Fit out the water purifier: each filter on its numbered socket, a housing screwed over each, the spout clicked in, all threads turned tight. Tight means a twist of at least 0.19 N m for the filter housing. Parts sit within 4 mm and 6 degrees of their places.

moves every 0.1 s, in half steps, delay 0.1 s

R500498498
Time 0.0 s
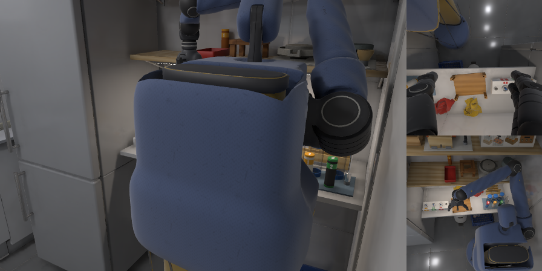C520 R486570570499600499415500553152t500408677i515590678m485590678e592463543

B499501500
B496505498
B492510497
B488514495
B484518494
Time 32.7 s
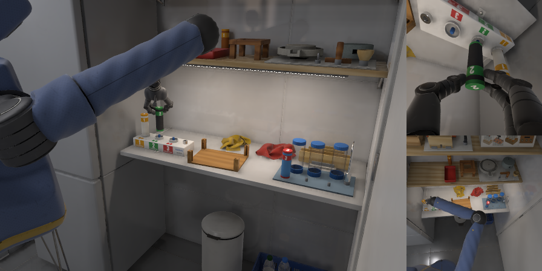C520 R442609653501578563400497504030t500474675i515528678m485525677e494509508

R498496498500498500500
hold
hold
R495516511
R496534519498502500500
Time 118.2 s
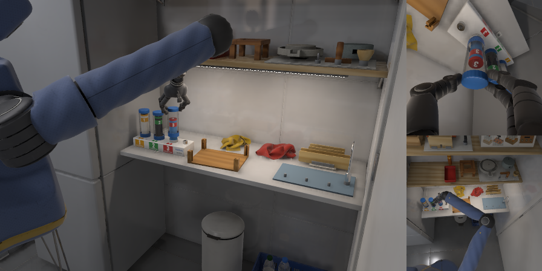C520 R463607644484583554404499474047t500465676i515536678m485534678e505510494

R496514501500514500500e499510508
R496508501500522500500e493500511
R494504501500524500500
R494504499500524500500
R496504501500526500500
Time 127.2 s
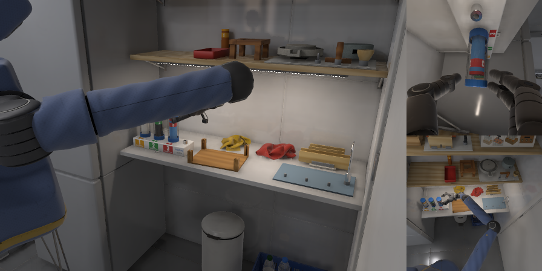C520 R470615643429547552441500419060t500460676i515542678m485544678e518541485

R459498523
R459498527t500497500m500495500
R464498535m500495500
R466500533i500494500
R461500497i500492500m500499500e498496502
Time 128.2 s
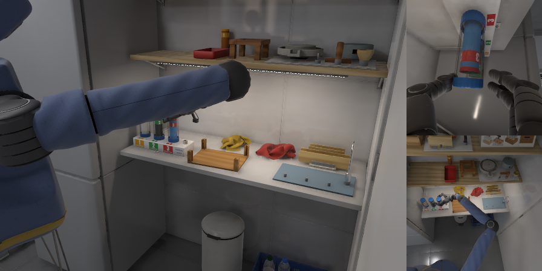C520 R461615643430547553440500420066t500453677i515541678m485542678e518540485

R530498464t500506500
R523496463t500506500
R528496498t500507500
R531498540
R502502546t500500499
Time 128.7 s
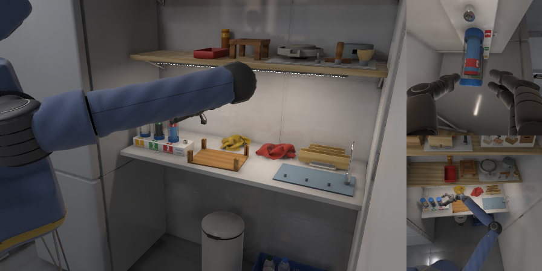C520 R470615641429547553440500420060t500459677i515541678m485542678e519541483

R472500530t500498500
R459498523t500497500
R459498527m500495500e486506530
R464498535m500495500e481504539
R468498532i500494500
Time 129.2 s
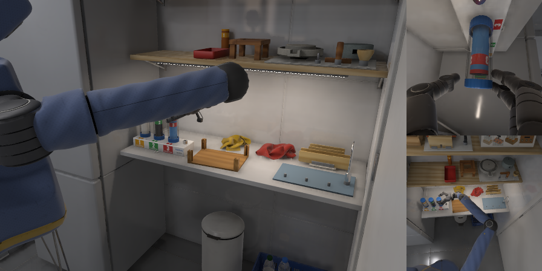C520 R462615649429547552441500419065t500457677i515547679m485542678e515541491

R461500497i500493499m500499500
R458498459i500493499
R493496459i500498500m500501500
R529496476i500501500
R538500481
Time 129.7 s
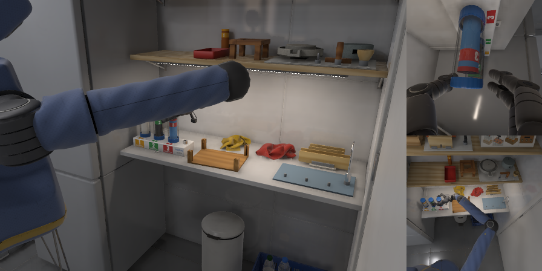C520 R460615644429547553440500420066t500453677i515541678m485542678e518541486

R537500475t500504499
R530500464t500505499
R525500460t500506499
R530498498t500507499e499504504
R533498540e482508545
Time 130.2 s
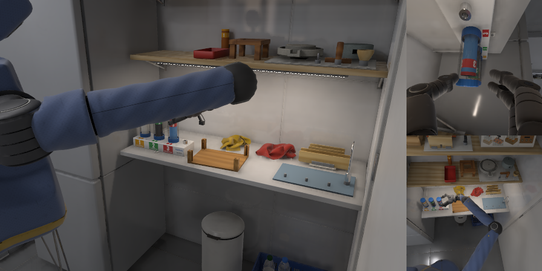C520 R468615638430547553440501420062t500458676i515542678m485542678e521540480

R502500546t500500501
R471500528t500498501
R459496511
R464496503t500505500m500499500
R476498501m500501500
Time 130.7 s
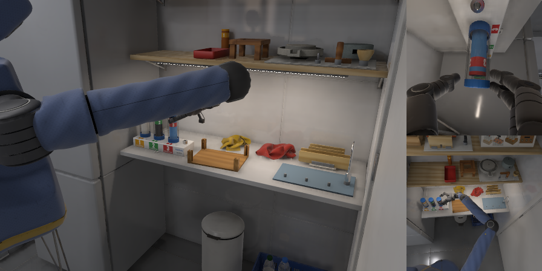C520 R464615645429547553440500420062t500458677i515542678m485543678e518541486

Rt500505500
Rt500502500m500499500
R498498498500504500500t500510498i500492499m500491499
R496498497500520500500t500524492i500481496m500480496
R493498495500538500500t500537485i500471492m500471492
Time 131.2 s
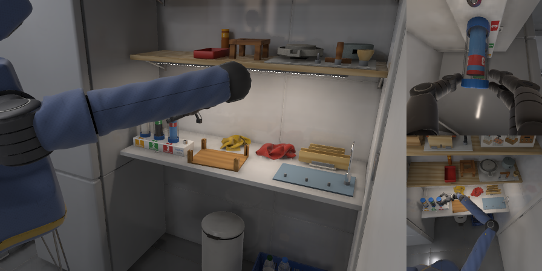C520 R463615645433547557435500424051t500465676i515539677m485537677e519541484

R491498493500550500500t500539483i500469491m500473492
R489496491500556500500t500541482i500467491m500472492e520506453
R487496494500558500500e512498468
R487496494500560500500
R487496494500556500500
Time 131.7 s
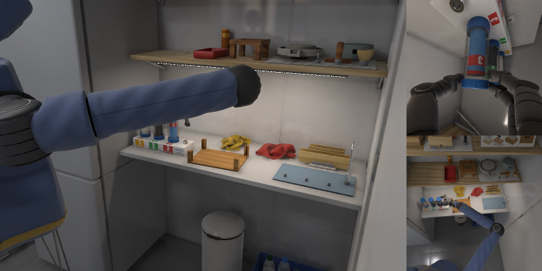C520 R463616645469548582406500465048t500466676i515538677m485535677e523541474

R487496496500550500500
R493496495500532500500t500542482i500472494m500477494
Rt500540483i500473494m500481495
Rt500538484i500475495m500483496
Rt500537485i500476495m500484496
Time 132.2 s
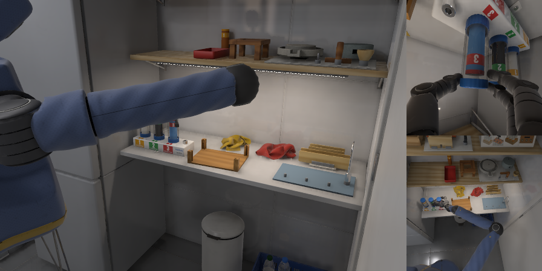C520 R462615645485548587401500483047t500464677i515536676m485532676e522541476

R497498490500508500500t500528490i500482497m500488497
R497498490500510500500t500510498i500494499m500496499
Rt500499500i500501500m500501500
Rt500498500i500502500m500502500
R499496490500508500500t500498499i500503500m500503500
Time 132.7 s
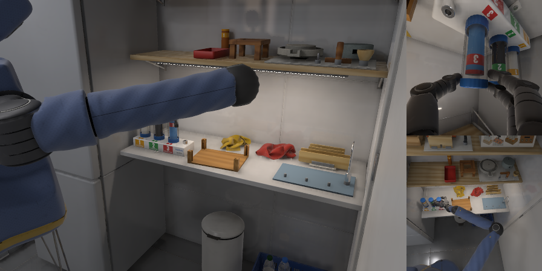C520 R462615644488548587401499486053t500461678i515538677m485535677e522541476

R499492478t500497500i500503500m500503500e504494487
R505486461500506500500t500492499i500508501m500508500e510486468
R522482437500508500500t500493499i500505501m500509501e517484443
R542484422498512500500t500506499i500497501m500498501e522486423
R558488418498514500500t500512500i500488501m500489501e523492414
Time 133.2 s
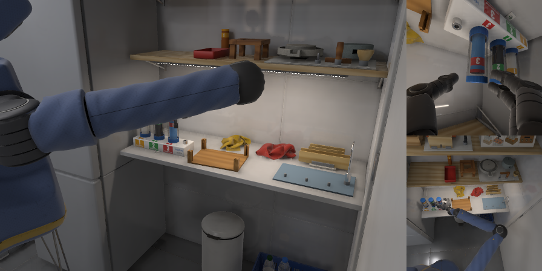C520 R468612631494548588400499494066t500455676i515544677m485543678e526537463

R567494423498516500500t500512500e521498415
R574498430498518500500t500506500i500489500m500490500e518496417
R578500435496518501500t500510498i500493499m500493499
R581502437496518501500t500503500i500497500m500497500
R583504439498518500500t500509498i500493498m500492498e509506428
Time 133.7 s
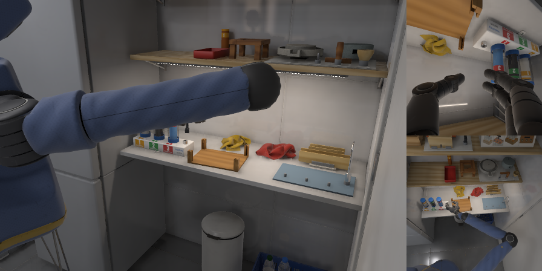C520 R489612611508550586401498510035t500471676i515529678m485528678e530536441

R587506440498520500500t500520493i500483495m500483495e507502429
R585506443496520501500t500499501i500500501m500501501e504502437
R588508444496518499500t500492503i500505502e504508435
R588508446498518498500m500510503e502510439
R588508448498520500500e501508443
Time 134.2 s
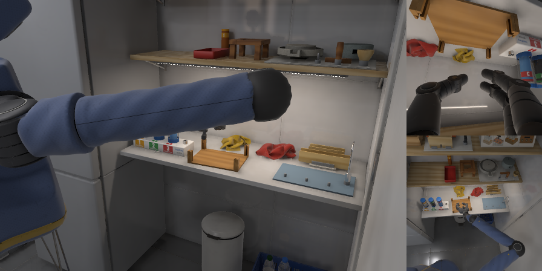C520 R515615595523551583404498527033t500472676i515527678m485527678e531537423

R586510451498518500500e500508450
R589510452498518500500e500512450
R593510452498518500500e498512454
R591512452498518500500e497508460
R593512452498518500500
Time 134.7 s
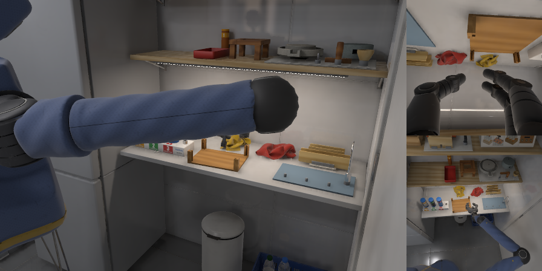C520 R541619581536553577410498543035t500470677i515528678m485528678e531539410

R591512454496518501500
R591514456496518501500e499514476
R591512458498518500500e499512478
R591514458498518498500e497508476
R593516456498516498500e497510480
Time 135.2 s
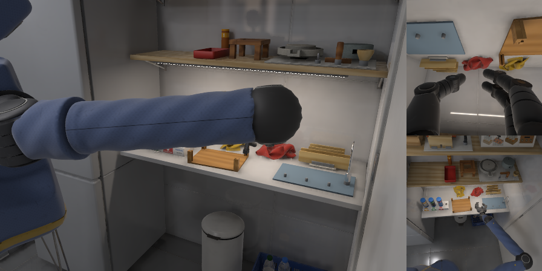C520 R567623568547555569418499557035t500470677i515528678m485528678e530541402

R593516458498516500500e498512484
R592514460498516500500e501516492
R592516460498516500500e501516494
R594518460498516500500e502514500
R594518460498516498500e502516504
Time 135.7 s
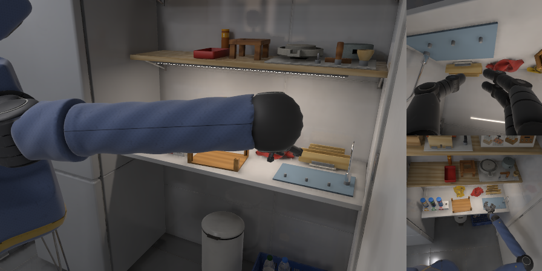C520 R594629556556557560427499568035t500470677i515528678m485528678e530544399

R592518462500514498500e502518504
R594520462500512500500e503516508
R596520463498512500500
R596522465498510498500
R593522470500508498500
